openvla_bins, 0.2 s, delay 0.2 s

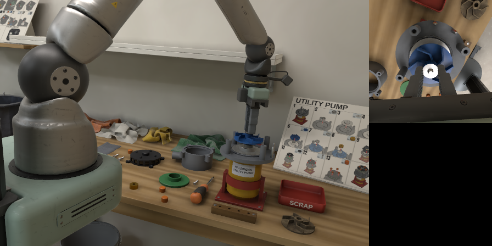R 189 15 901, -7 97 25, 10 25 -96, 24. Base. Camera 448, 7 -97 -25

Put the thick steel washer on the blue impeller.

128 127 128 128 128 128 0 128 128 128
